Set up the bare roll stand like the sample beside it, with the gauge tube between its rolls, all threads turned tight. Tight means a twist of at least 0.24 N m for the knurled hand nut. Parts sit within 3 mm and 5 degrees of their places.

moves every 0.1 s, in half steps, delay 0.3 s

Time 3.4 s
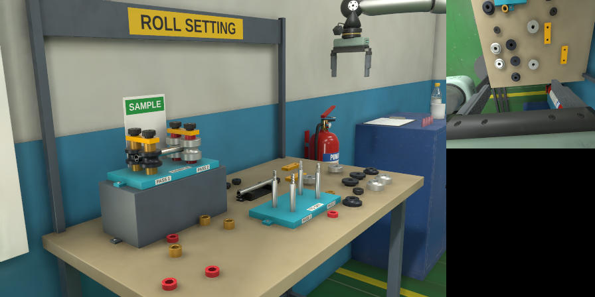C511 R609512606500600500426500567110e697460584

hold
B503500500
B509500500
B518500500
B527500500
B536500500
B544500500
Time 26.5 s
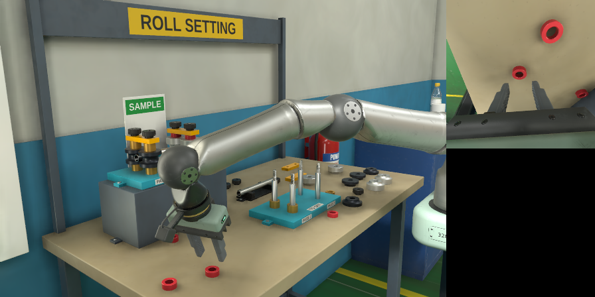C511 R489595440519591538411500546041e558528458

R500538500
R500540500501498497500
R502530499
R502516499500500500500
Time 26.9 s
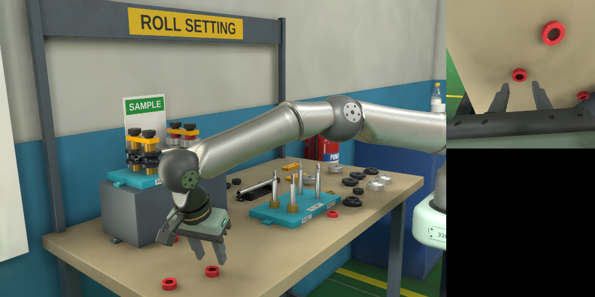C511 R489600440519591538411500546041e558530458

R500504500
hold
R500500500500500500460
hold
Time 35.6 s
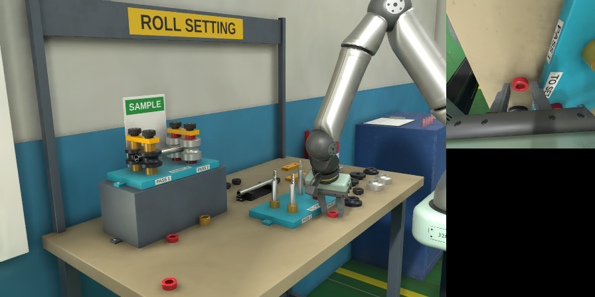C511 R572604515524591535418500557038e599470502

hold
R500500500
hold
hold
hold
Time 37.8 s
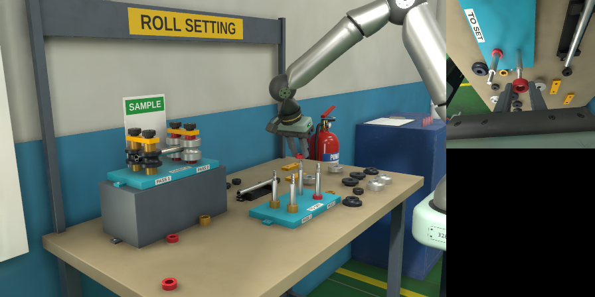C511 R556569549528591531426500567028e611465509

R499520498
R500530500501500497500
R500536500
R500534500500500500500
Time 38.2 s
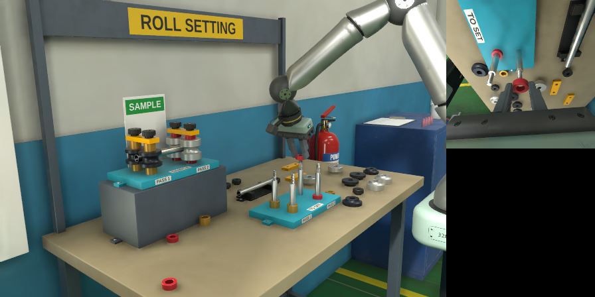C511 R556571549528591531426500567028e610466510

R500528500
R502532499
R500542500
R500554500
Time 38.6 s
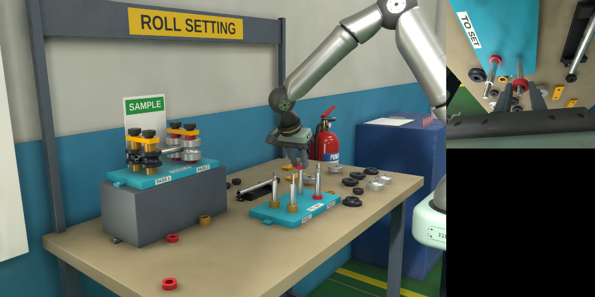C511 R556578549529590532426500567028e607468511

R500560500
R500556500
R499548498
R499536498e484516515
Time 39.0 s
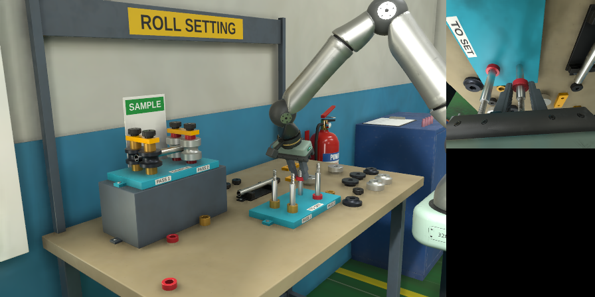C511 R556588549529590532426500567028e602471514

R500524500
R500510500
hold
hold
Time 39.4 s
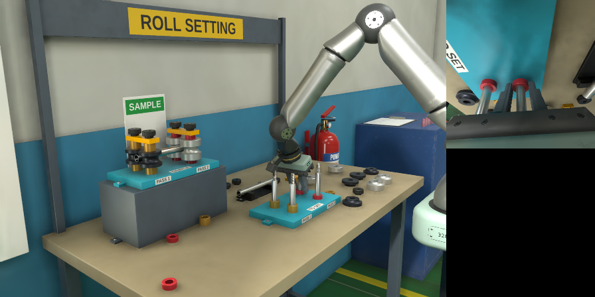C511 R556598549529590532426500567028e596476517

R500500500500500500510
hold
hold
hold
R500496500
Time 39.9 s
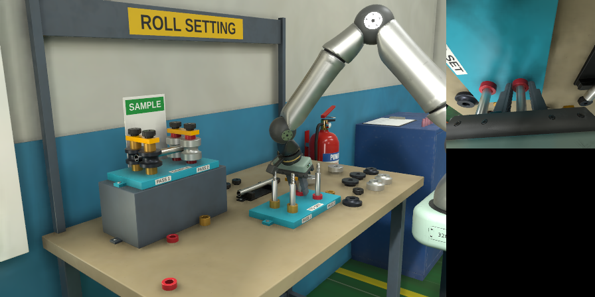C511 R556599549529590532426500567038e596476518

R500474500
R500448500
R500418500500502500500
R507400503499504503500
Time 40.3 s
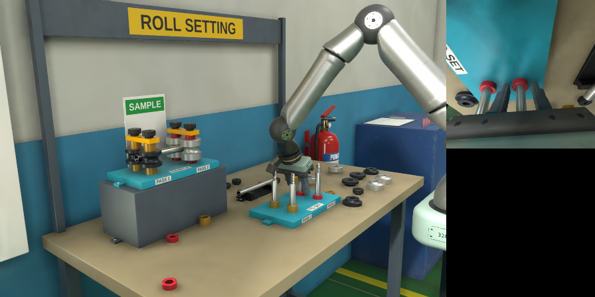C511 R556596549529590532426500567038e597475517

R530398514499508506500
R552412526498514511500
R576442537495522515500
R593470545495528518500
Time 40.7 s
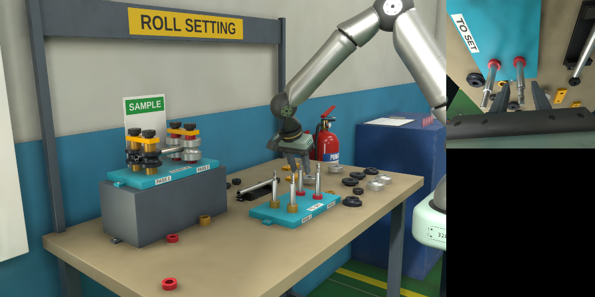C511 R559576550527591530428499569038e610466511

R601492550495530518500
R602506549495530518500
R599516548494530516500
R599524548492530517531
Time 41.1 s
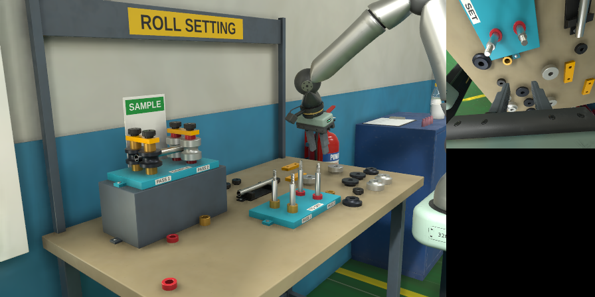C511 R578568560520595522443493582038e626459505

R599530548492530517500
R599532548492530514500
R597536547491530513500e522508543
R596540546490530514500
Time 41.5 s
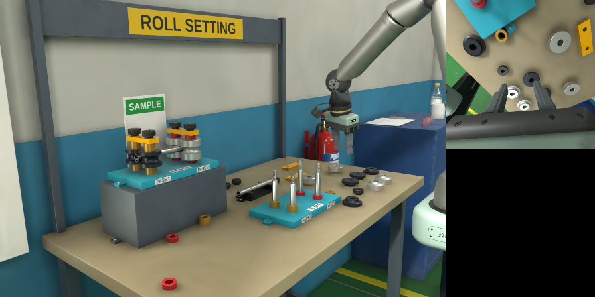C511 R600573571511599512465492593070e634458506

R596544546490528511500
R590546545492522510500
R580546539494514506500
R568546532497508502500
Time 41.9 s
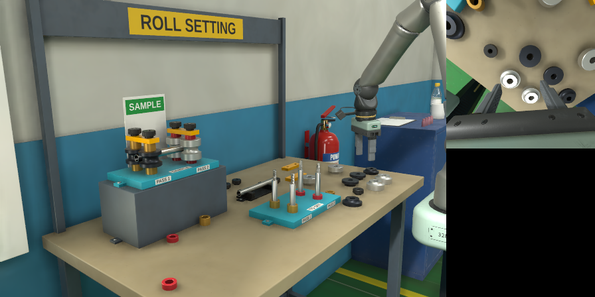C511 R621582582503600503487497599069e638461517

R543540523
R525532513
R510518505
R503506501
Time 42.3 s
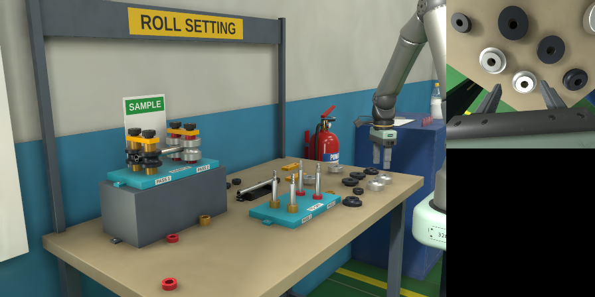C511 R635591589500600499495501600069e641465527

hold
hold
R499518503
R499536503
R500538500
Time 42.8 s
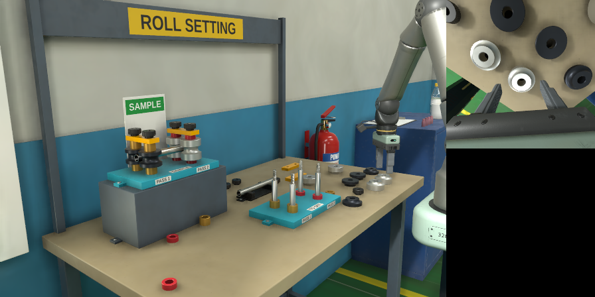C511 R637594590500600500495500600069e642467531

R499528498
R500514500
R500504500
hold
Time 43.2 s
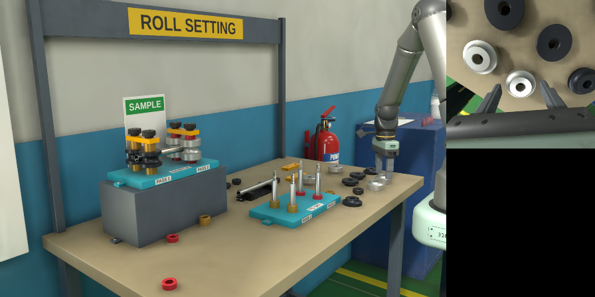C511 R637600590500600500495500600069e641470536

R500500500500502500460
R500500500500502500460
R500500500500500500460
R500500500500500500490
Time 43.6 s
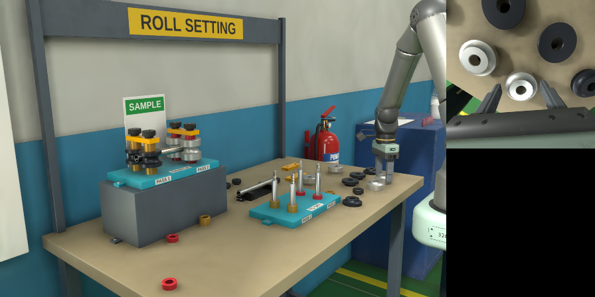C511 R637602590500600500495500600069e641470537

R500500500500500500490
R500500500500500500490
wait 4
R492480495
R483458487500502500500
R458442472501510502500
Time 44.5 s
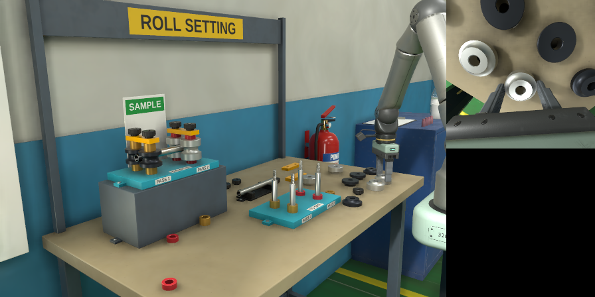C511 R637602590500600500495500600058e641470537

R435434454500520500500
R420436445500526500500
R415442441500532500500
R413448437500536500500
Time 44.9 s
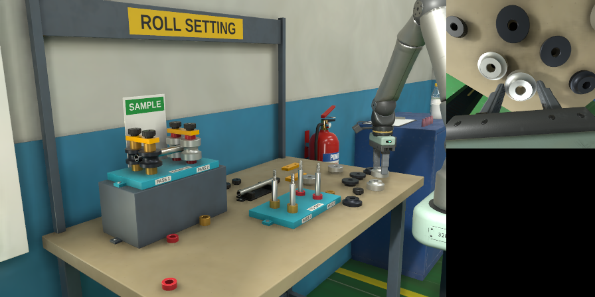C511 R628590584500600500503500600058e638464525

R410452437500536500500
R410454437498536501500
R408456438498536501500
R407458436500534500500
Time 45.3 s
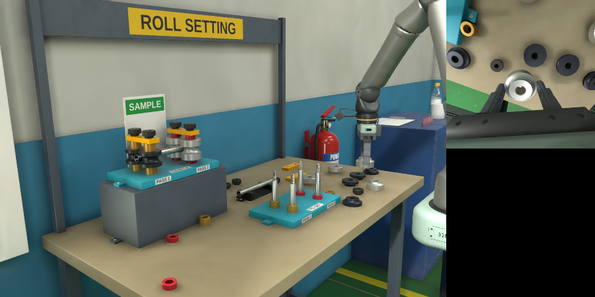C511 R612580571501600501526499597058e636459512

R407460436500534500500
R407464436500534500500
R407468436500530500500
R415476441499520503500
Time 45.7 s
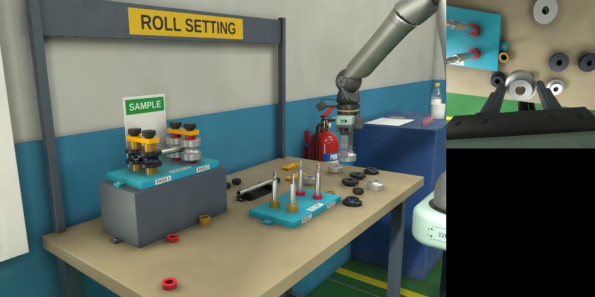C511 R589570555501600500553499585058e635457499

R427486449499512503500
R449500464e484504512
R467512478e486504516
R488510493e491504508
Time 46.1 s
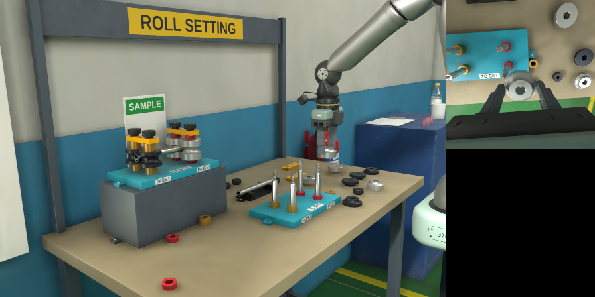C511 R571565542500600500567500574058e632457497

R496502498
R500496500500500500500
hold
R500500500
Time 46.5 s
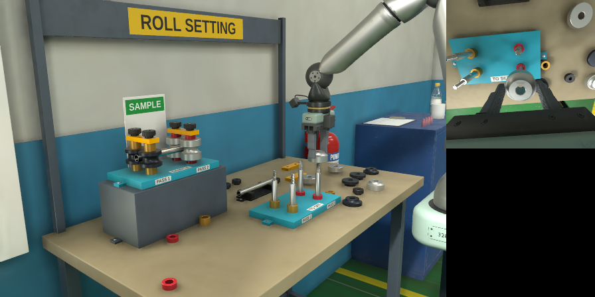C511 R567567539500600500567500574058e630457499

R502510499
R502520499
R502530499
R500536500
